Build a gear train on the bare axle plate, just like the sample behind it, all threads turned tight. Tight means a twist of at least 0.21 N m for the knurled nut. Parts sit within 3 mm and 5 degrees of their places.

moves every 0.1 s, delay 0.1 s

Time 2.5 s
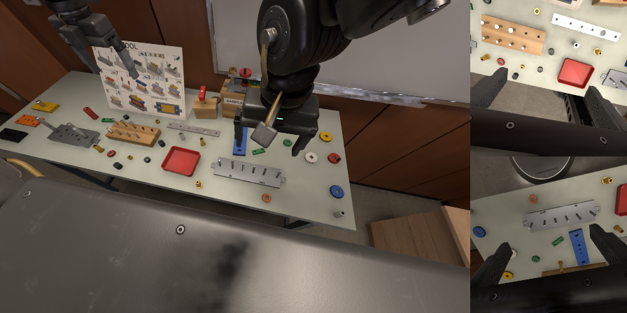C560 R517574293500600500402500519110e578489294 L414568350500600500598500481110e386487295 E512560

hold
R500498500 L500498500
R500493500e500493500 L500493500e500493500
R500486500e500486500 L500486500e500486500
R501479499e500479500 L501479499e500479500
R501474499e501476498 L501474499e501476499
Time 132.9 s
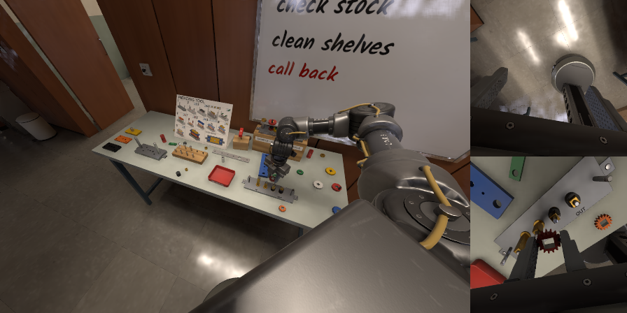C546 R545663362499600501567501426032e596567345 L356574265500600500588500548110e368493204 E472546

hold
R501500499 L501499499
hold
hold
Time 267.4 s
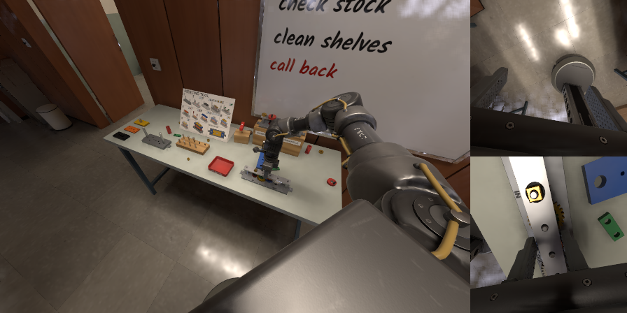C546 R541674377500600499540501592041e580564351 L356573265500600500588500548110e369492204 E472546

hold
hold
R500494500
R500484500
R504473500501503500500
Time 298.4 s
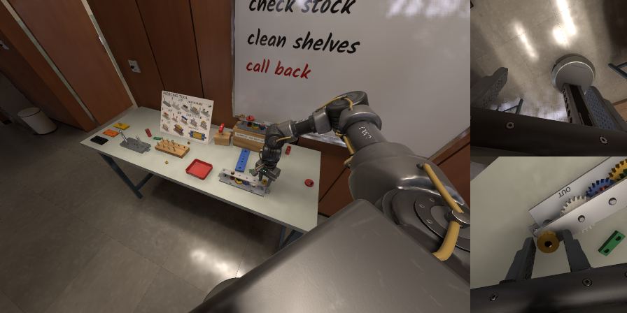C546 R536671362500600500424500566032e583563351 L356573265500600500588500548110e370492204 E472546

hold
hold
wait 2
R500501500501504500500
R500501500501522500500
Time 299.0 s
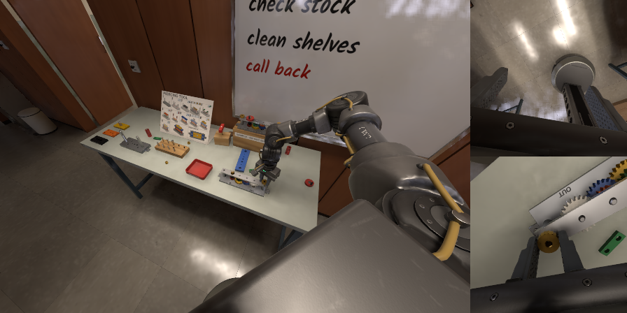C546 R536671362500600500426500567028e583563351 L356573265500600500588500548110e370492204 E472546

R500501500500542500500
R500501500500554501500
R500501500500557501500
R500501500500557500500
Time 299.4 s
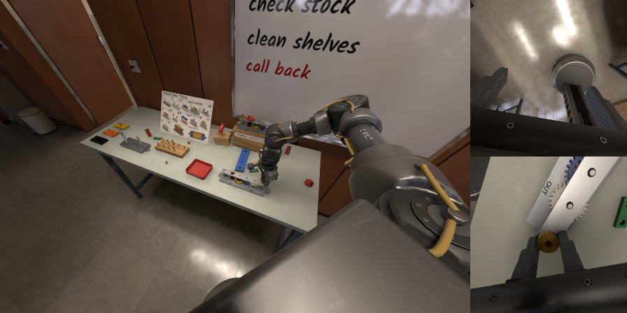C546 R536671362500600500472500596028e584565350 L356573265500600500588500548110e370492204 E472546

R500501500500557500500e501505499
R500501500500557500500
R500501500500557500500
R500501500500558501500
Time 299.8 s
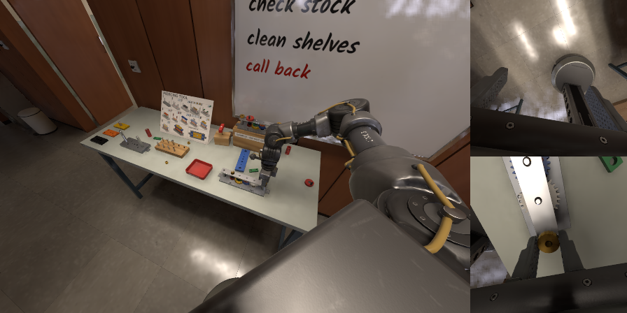C546 R536671362500600500548500588028e585568350 L356573265500600500588500548110e370492204 E472546

R500501500500558500500
R500500500500558500500
R500500500500557500500e503505498
R500500500500557500500
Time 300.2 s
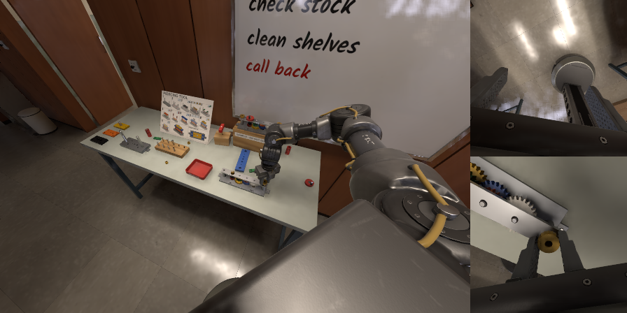C546 R536671362500600500596500527028e587571348 L356573265500600500588500548110e370492204 E472546

R500500500500557500500
R500500500500557500500
R500500500500557501500e502504498
R500500500500558501500
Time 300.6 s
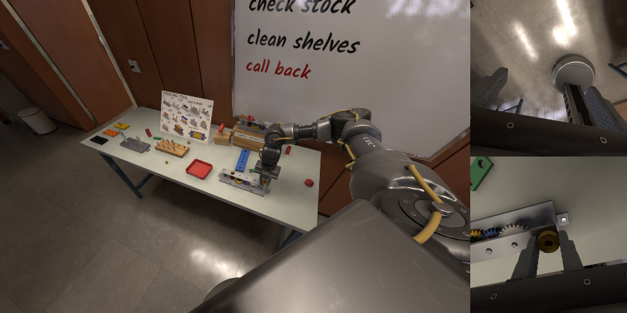C546 R536671362500600500582500443028e588574347 L356573265500600500588500548110e370492204 E472546

R500500500500557500500
R500500500500557500500
R500500500500556500500
R500500500500557500500
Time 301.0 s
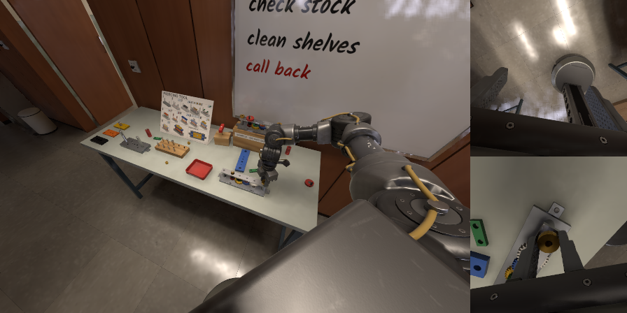C546 R536671362500600500527500404028e589576347 L356573265500600500588500548110e370492204 E472546

R500500500500557500500e501504499
R500500500500557500500
R500500500500557500500
R500500500500558500500
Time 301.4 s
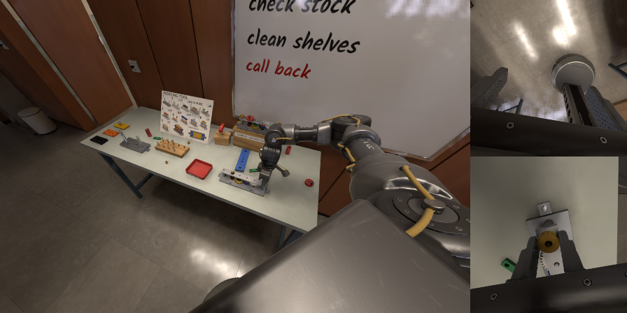C546 R536671362500600500451500413028e589578346 L356573265500600500588500548110e370492204 E472546

R500500500500557500500
R500500500500557500500e502503498
R500500500500554500500
R500500500500535500500
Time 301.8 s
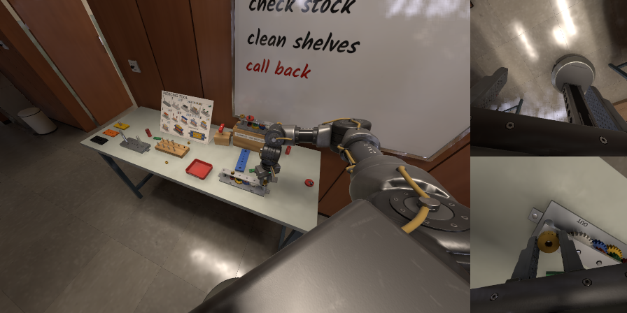C546 R536671362500600500404500473028e590580345 L356573265500600500588500548110e370492204 E472546

R500500500500515500500
hold
hold
R500500500500500500510
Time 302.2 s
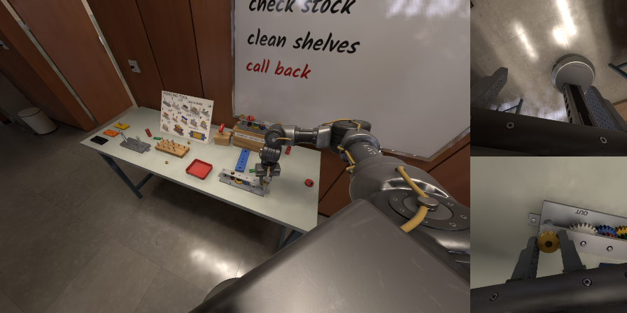C546 R536671362500600500400500495028e590581345 L356573265500600500588500548110e370492204 E472546

R500500500500500500509
hold
hold
R500500500500496500500
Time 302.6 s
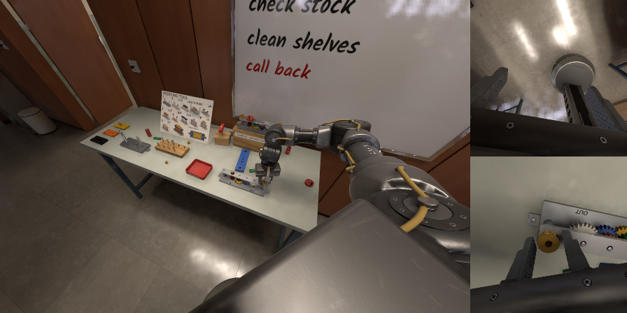C546 R536671362500600500400500495037e590581345 L356573265500600500588500548110e370492204 E472546

R500500500500478500500
R500499500500457500500e499488504
R500499500500445500500
R500499500501442500500e499487504
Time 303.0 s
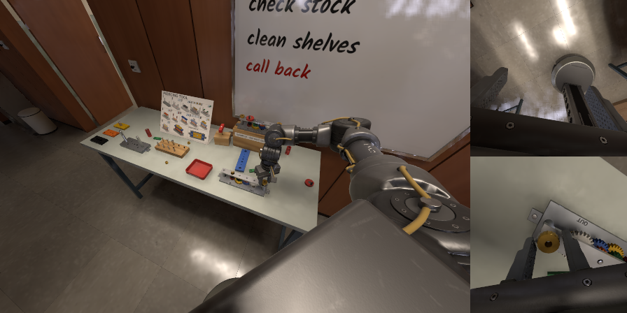C546 R536671362500600500409500458037e589580345 L356573265500600500588500548110e370492204 E472546

R500500500500442500500
R500500500500442500500
R500500500500442500500
R500500500500442500500e499493502
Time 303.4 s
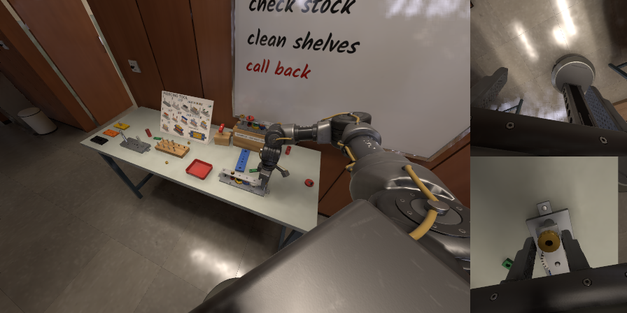C546 R536671362500600500467500406037e589576347 L356573265500600500588500548110e370492204 E472546

R500500500500442500500
R500500500500442500500
R500500499501442500500
R500499500501442500500
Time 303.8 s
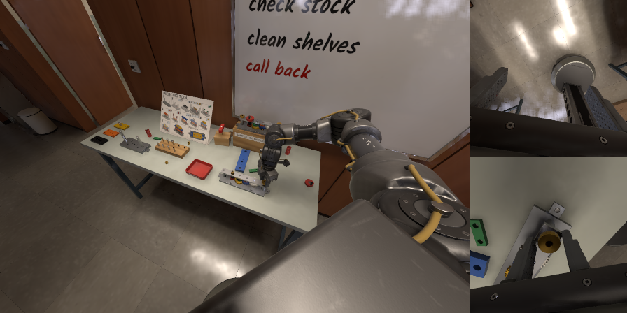C546 R536671362500600500554500416037e588573348 L356573265500600500588500548110e370492204 E472546

R500500500500442500500
R500500500500442499500
R500500500500443499500
R500500500500442500500
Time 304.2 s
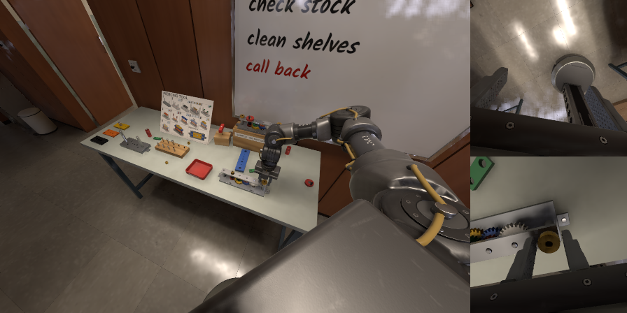C546 R536671362500600500596500471037e587572348 L356573265500600500588500548110e370492204 E472546

R500500500500442500500e499492502
R500499500501442500500
R500499500500442500500
R500500500500441500500
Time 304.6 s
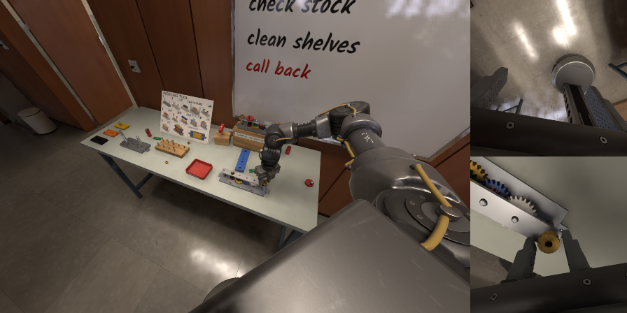C546 R536671362500600501588500548037e586569349 L356573265500600500588500548110e370492204 E472546

R500500499500442500500e495491503
R500500500500442500500
R500499500500442500500
R500500500500442500500
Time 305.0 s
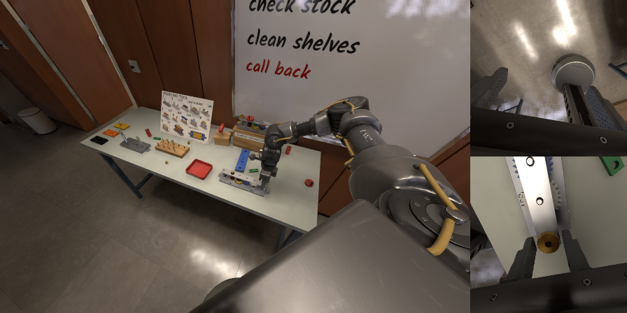C546 R536671362500600500526500597037e585566350 L356573265500600500588500548110e370492204 E472546

R500500500500443500500
R500500500500442500500
R500500500500442500500e494490503
R500500500500446500500
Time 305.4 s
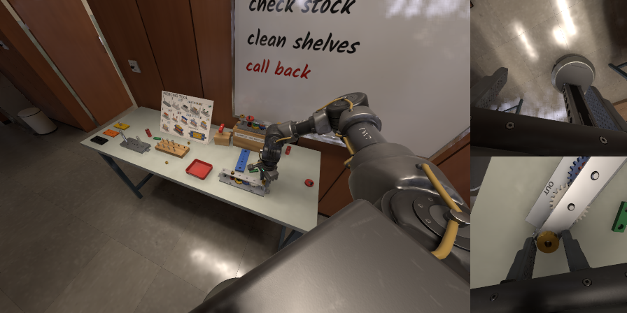C546 R536671362500600500440500580037e583563351 L356573265500600500588500548110e370492204 E472546

R500499500500464500500
hold
hold
hold
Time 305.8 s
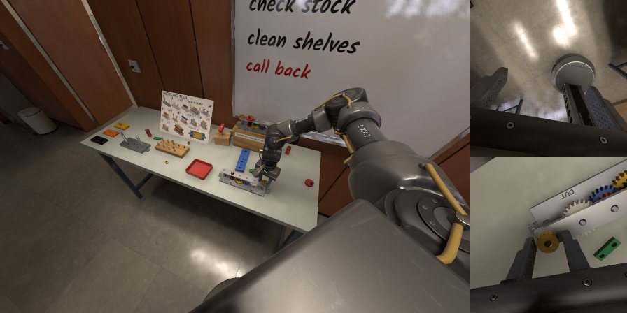C546 R536671362500600500418500557037e582561351 L356573265500600500588500548110e370492204 E472546

hold
R500500500500500500482
hold
hold
hold
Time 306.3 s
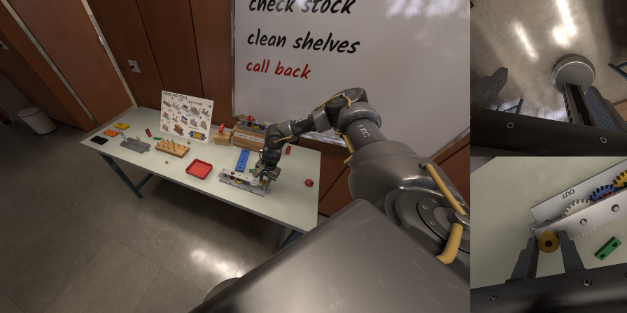C546 R536671362500600500418500557029e582561351 L356573265500600500588500548110e370492204 E472546

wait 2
R500501500500504500500
R500501500500522500500
R500501500500543500500
R500501500500556500500
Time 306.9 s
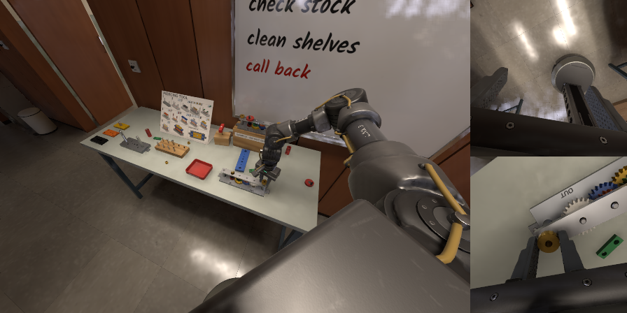C546 R536671362500600500425500566029e582562351 L356573265500600500588500548110e370492204 E472546

R500501500500558500500
R500501500500558500500e504506498
R500501500500559500500
R500501500500559500500
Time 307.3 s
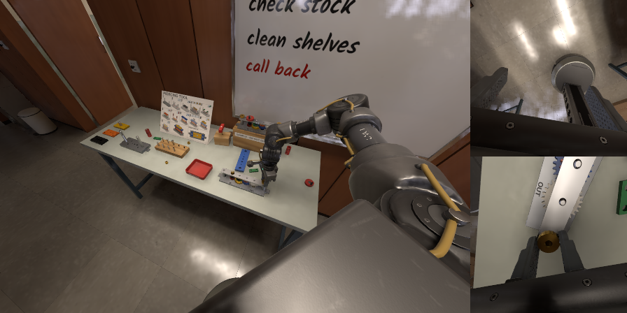C546 R536671362500600500492500600029e584565350 L356573265500600500588500548110e370492204 E472546

R500501500500558500500
R500501500500558501500
R500501501500558501500e503506498
R500501501500558500500
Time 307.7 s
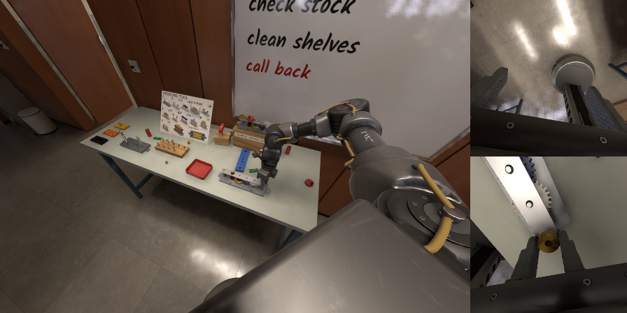C546 R536671362500600500567500575029e586568349 L356573265500600500588500548110e370492204 E472546

R500501501500559500500
R500501501500559501500
R500501501500559501500
R500501501500559500500e502506498
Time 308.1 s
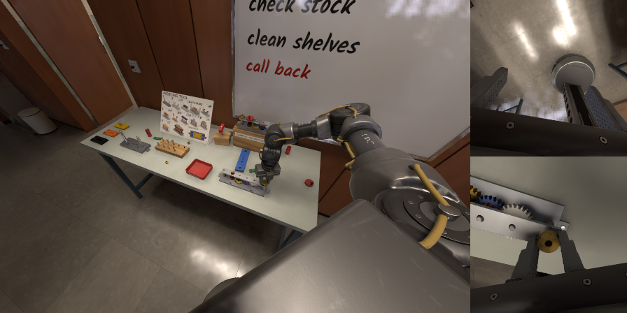C546 R536671362500600500600500505029e587571349 L356573265500600500588500548110e370492204 E472546

R500500501500559500500
R500500501500558501500
R500500501500558501500
R500500501500558500500e502505498
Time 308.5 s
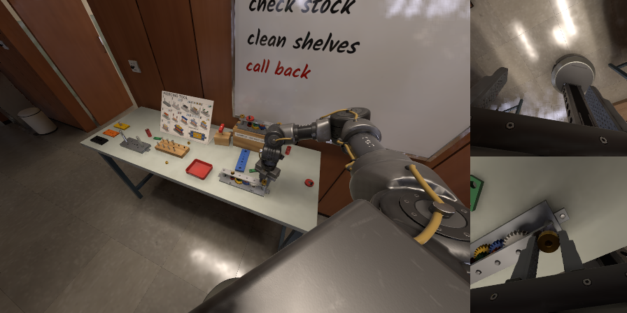C546 R536671362500600500572500431029e588574348 L356573265500600500588500548110e370492204 E472546

R500500500500559500500
R500500500500559500500
R500500500500558500500
R500500500500558500500e502505498
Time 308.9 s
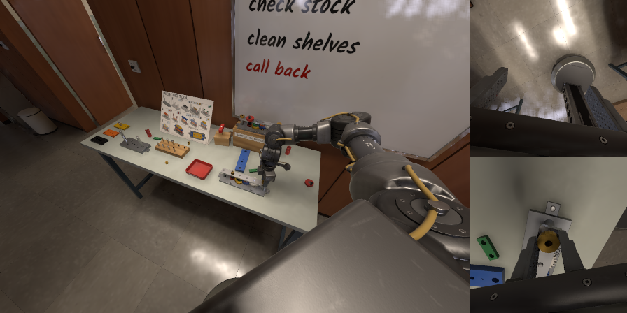C546 R536671362500600500500500400029e588576347 L356573265500600500588500548110e370492204 E472546

R500500500500558500500
R500500500500557500500
R500500500500558500500e502504498
R500500500500558500500
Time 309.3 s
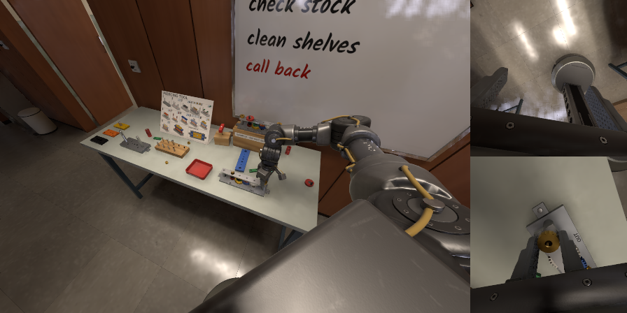C546 R536671362500600500428500430029e589579346 L356573265500600500588500548110e370492204 E472546

R500500500500554500500
R500500500500535500500
R500500500500515500500
hold
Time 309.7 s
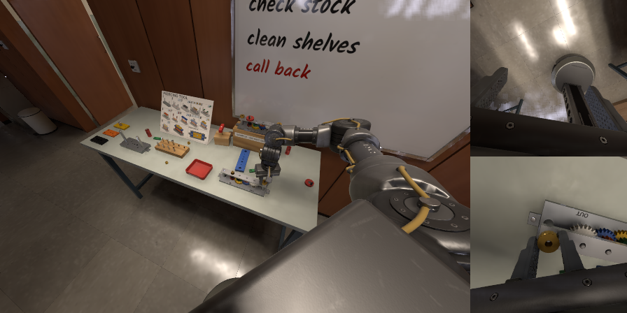C546 R536671362500600500400500492029e589580345 L356573265500600500588500548110e370492204 E472546

hold
R500500500500500500510
R500500500500500500508
hold
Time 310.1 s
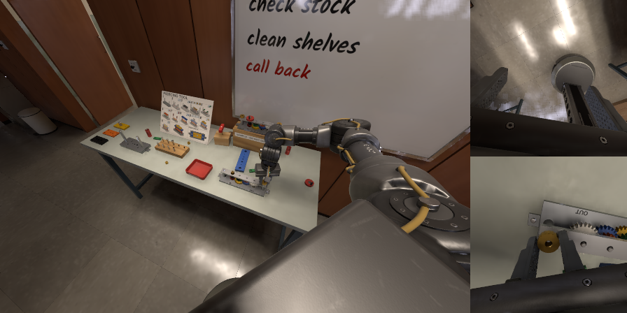C546 R536671362500600500400500495031e589581345 L356573265500600500588500548110e370492204 E472546

hold
R500500500500496500500
R500500500500478500500
R500500500500457500500
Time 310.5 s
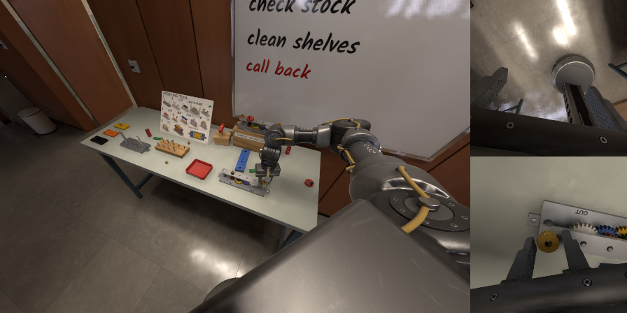C546 R536672362500600500400500493037e589581345 L356573265500600500588500548110e370492204 E472546

R500500500500445500500e499492503
R500499500500442500500
R500499500501442500500
R500500500500442500500
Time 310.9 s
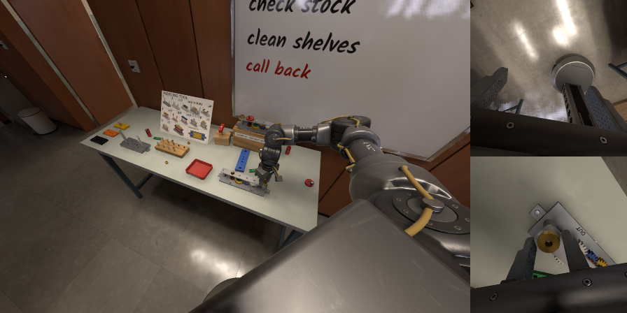C546 R536671362500600500433500426037e589578346 L356573265500600500588500548110e370492204 E472546

R500500500500441500500
R500500500500441500500e498491503
R500500499500442500500
R500500499500442500500
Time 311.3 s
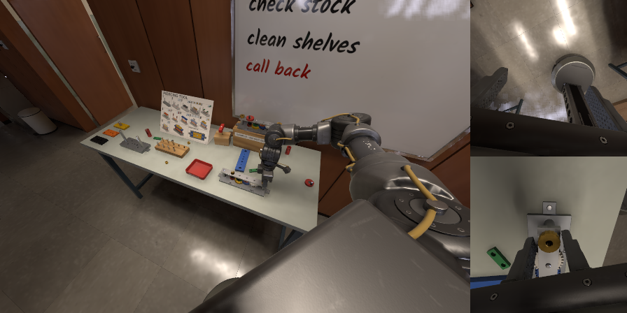C546 R536671362500600500497500400037e589576347 L356573265500600500588500548110e370492204 E472546

R500500500500442500500
R500499500501442500500
R500499500501442500500
R500500500500442500500e497492503
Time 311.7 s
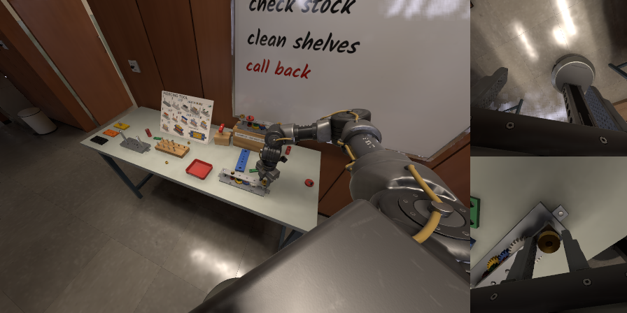C546 R536671362500600500570500428037e588574347 L356573265500600500588500548110e370492204 E472546

R500500500500442500500
R500500500500442500500
R500500500500442500500
R500500500500442500500
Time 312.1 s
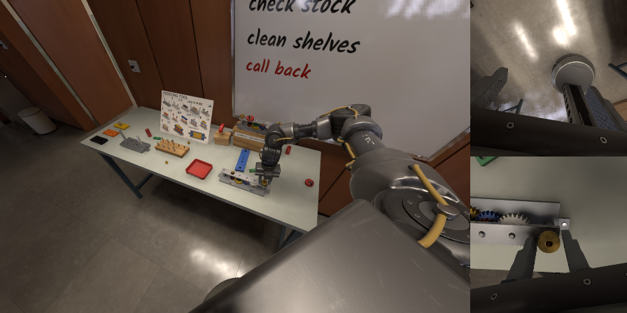C546 R536671362500600500600500500037e587571348 L356573265500600500588500548110e370492204 E472546

R500499500501442500500e496490503
R500500500501442500500
R500500500500442500500
R500500500500442500500
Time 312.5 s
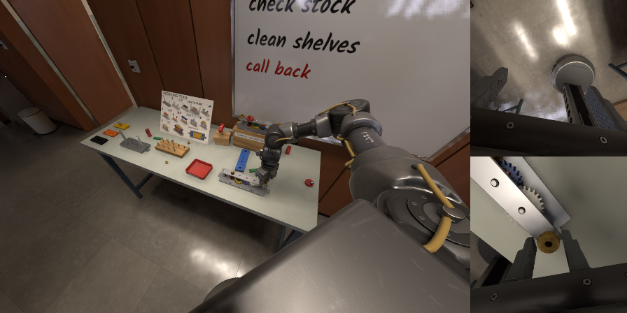C546 R536671362500600500569500572037e585568349 L356573265500600500588500548110e370492204 E472546

R500499500500442500500
R500499500500442500500
R500500499500442500500e494491503
R501500499500442500500
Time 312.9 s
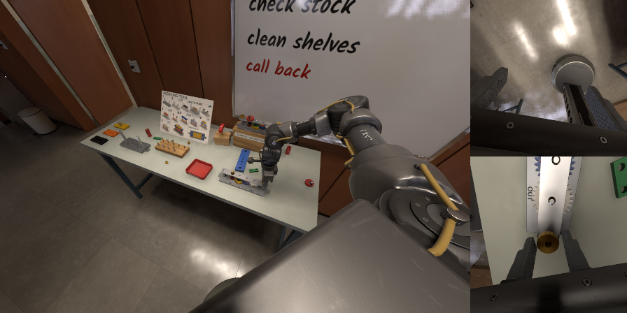C546 R536671362500600500496500600037e584566350 L356573265500600500588500548110e370492204 E472546

R500500500501442500500
R500500500501445500500
R500500500500465500500
R500500500500485500500
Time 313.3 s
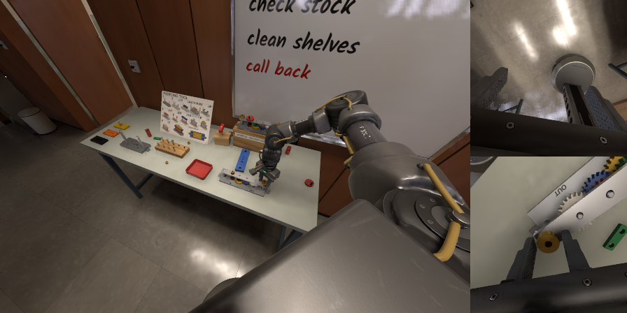C546 R536672362500600500426499568037e583563351 L356573265500600500588500548110e370492204 E472546

hold
hold
hold
R500499500500501500482
hold
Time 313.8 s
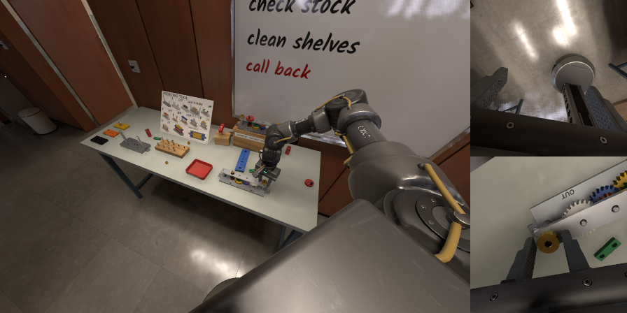C546 R536672362500600500418499557037e582562351 L356573265500600500588500548110e370492204 E472546

hold
R500500500500500500500
hold
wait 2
R500501500
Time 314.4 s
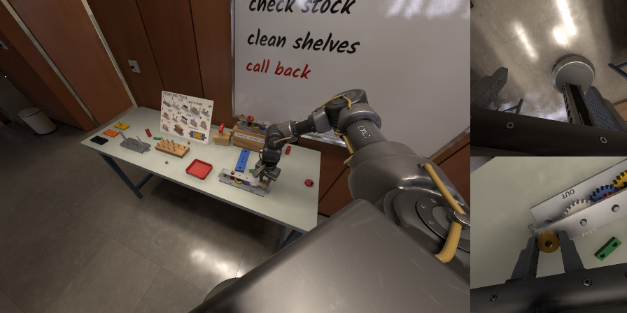C546 R536671362500600500418500558029e582562351 L356573265500600500588500548110e370492204 E472546

R500501500500512500500
R500501500500533500500
R500501500500550500500e502505499
R500501500500558500500
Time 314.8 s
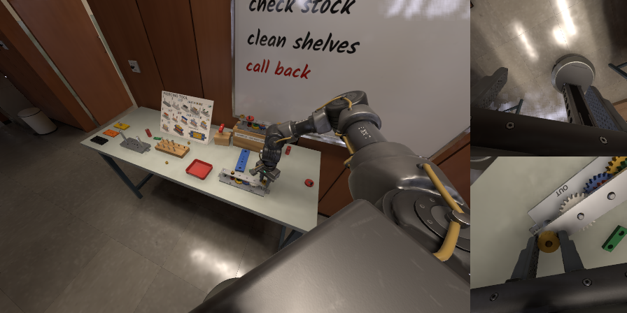C546 R536671362500600500445500584029e583564351 L356573265500600500588500548110e370492204 E472546

R500501500500559500500
R500501500500559501500
R500501500500558501500
R500501500500558500500
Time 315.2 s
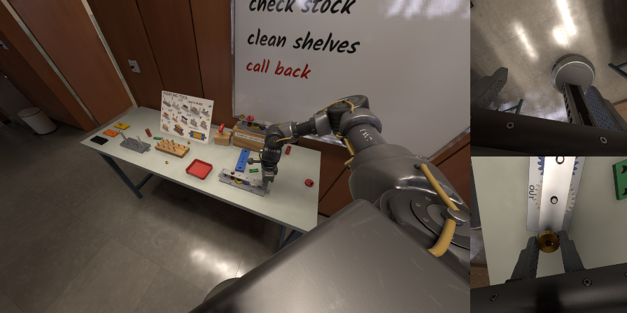C546 R536671362500600500512500599029e584566350 L356573265500600500588500548110e370492204 E472546

R500501500500558500500e503506498
R500501500500559501500
R500501500500559501500
R500501500500558501500
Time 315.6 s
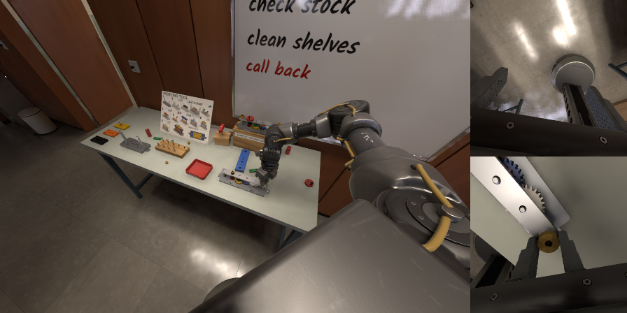C546 R536672362500600501586500551029e586570349 L356573265500600500588500548110e370492204 E472546

R500501500499558501500e503506498
R500501500499558501500
R500501500500558501500
R500501500500558500500
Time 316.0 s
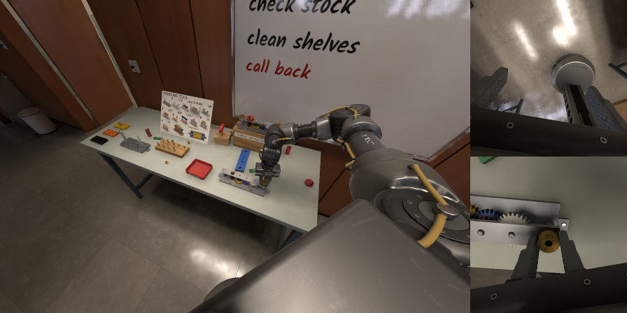C546 R536671362500600500599500484029e587571348 L356573265500600500588500548110e370492204 E472546

R500501500500559500500
R500501500500558501500e502505498
R500501500500558501500
R500501500500557501500
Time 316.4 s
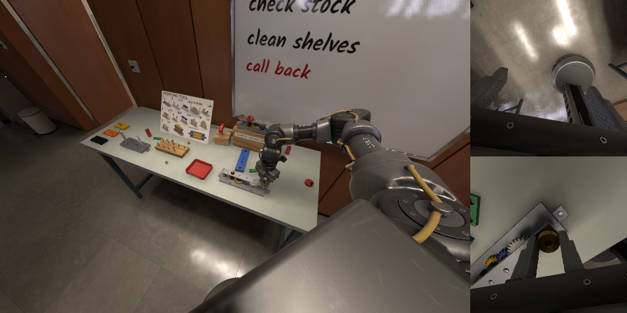C546 R536672362500600500557500418029e588574348 L356573265500600500588500548110e370492204 E472546

R500501500500558500500
R500501500500559500500
R500500500500558501500e502504498
R500500500500558501500
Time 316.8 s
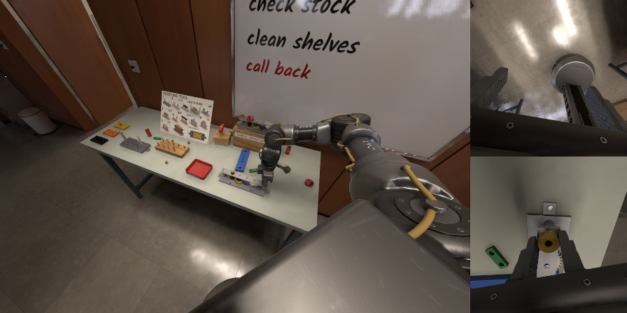C546 R536672362500600500480500402029e589577347 L356573265500600500588500548110e370492204 E472546

R500500500500558500500
R500500500500558500500
R500500500500558500500
R500500500500558500500e500504499
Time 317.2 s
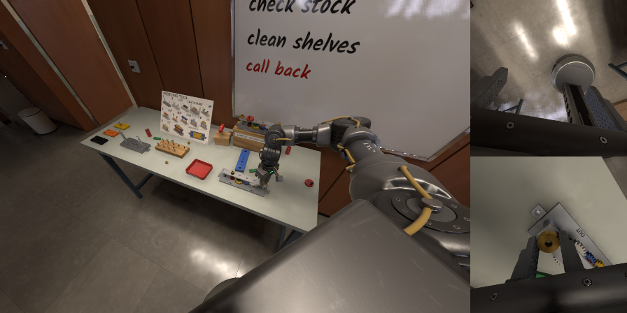C546 R536672362500600500416500446029e589579346 L356573265500600500588500548110e370492204 E472546

R500500500500546500500
R500500500500525500500
hold
hold
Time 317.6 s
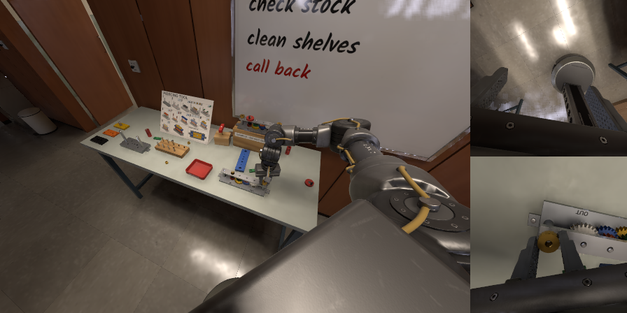C546 R536672362500600500400500495029e589580345 L356573265500600500588500548110e370492204 E472546

hold
R500500500500500500510
R500500500500500500508
hold
hold
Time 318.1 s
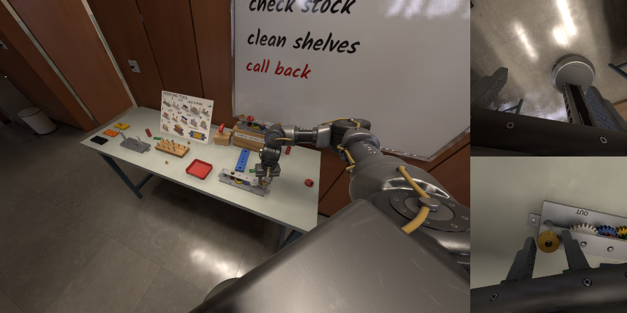C546 R536672362500600500400500495039e589580345 L356573265500600500588500548110e370492204 E472546

R500500500500488500500
R500500500500466500500
R500500500500449500500
R500500500500443500500
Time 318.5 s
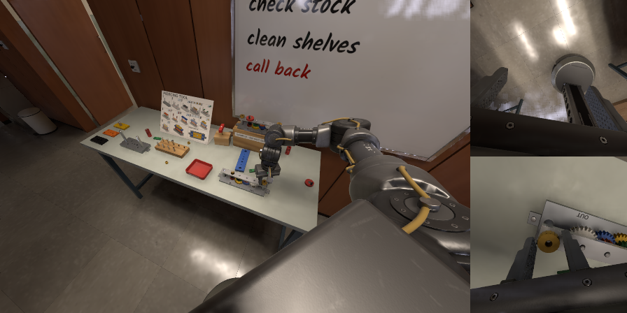C546 R536672362500600500403500476037e589580345 L356573265500600500588500548110e370492204 E472546

R500500500500442500500e500493502
R500500500500442500500
R500499500500442500500
R500500500500443500500
